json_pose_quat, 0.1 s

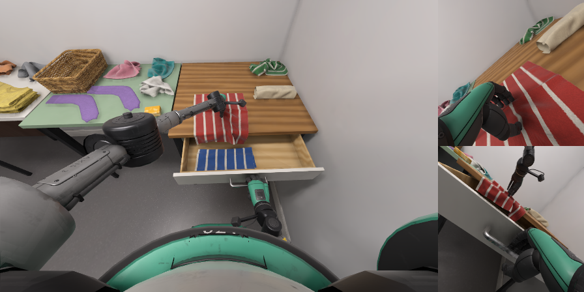R 321 -133 713, 43 2 -90, 90 4 43, 27, tips 15 26 125, 21 69 125, 3 68 125, -13 69 122, -28 71 110. L 694 -15 821, 21 -2 -98, -98 5 -21, 46, tips 15 -16 124, 21 -77 126, 4 -77 126, -13 -78 121, -28 -80 109. Base. Head 0 52. Camera 102 0 1349, 57 0 -82, 0 -100 0
{"right": {"position": [0.321, -0.133, 0.713], "rotation": [0.152, 0.675, 0.704, 0.161], "gripper": 0.027, "thumb": [0.015, 0.026, 0.125], "index": [0.021, 0.069, 0.125], "middle": [0.003, 0.068, 0.125], "ring": [-0.013, 0.069, 0.122], "little": [-0.028, 0.071, 0.110]}, "left": {"position": [0.694, -0.015, 0.821], "rotation": [0.067, -0.683, 0.723, -0.079], "gripper": 0.046, "thumb": [0.015, -0.016, 0.124], "index": [0.021, -0.077, 0.126], "middle": [0.004, -0.077, 0.126], "ring": [-0.013, -0.078, 0.121], "little": [-0.028, -0.080, 0.109]}, "base": [0.000, 0.000, 0.000], "head": [-0.001, 0.899]}

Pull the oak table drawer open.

{"right": {"position": [0.324, -0.134, 0.713], "rotation": [0.150, 0.677, 0.703, 0.160], "gripper": 0.029, "middle": [0.003, 0.071, 0.126], "ring": [-0.012, 0.069, 0.122], "little": [-0.028, 0.070, 0.110]}, "left": {"position": [0.694, -0.015, 0.819], "gripper": 0.049, "thumb": [0.015, -0.014, 0.124], "index": [0.021, -0.078, 0.125], "middle": [0.004, -0.078, 0.125]}}
